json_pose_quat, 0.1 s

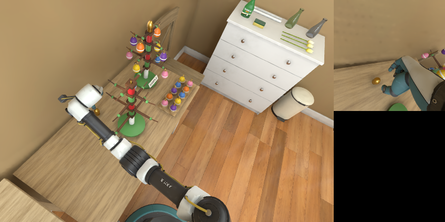R 698 -399 124, -1 0 -100, 70 -71 0, 30, tips 15 15 124, 15 78 126, 6 43 74, -10 40 66, -22 39 59. Base. Camera 242 -82 904, 13 -52 -84, -86 -48 16
{"arm": {"position": [0.698, -0.399, 0.124], "rotation": [0.001, -0.925, -0.380, 0.004], "gripper": 0.030, "thumb": [0.015, 0.015, 0.124], "index": [0.015, 0.078, 0.126], "middle": [0.006, 0.043, 0.074], "ring": [-0.010, 0.040, 0.066], "little": [-0.022, 0.039, 0.059]}, "base": [0.000, 0.000, 0.000]}

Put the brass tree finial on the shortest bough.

{"arm": {"position": [0.699, -0.402, 0.117], "rotation": [-0.001, -0.925, -0.379, 0.002], "thumb": [0.015, 0.016, 0.124], "little": [-0.021, 0.039, 0.059]}}
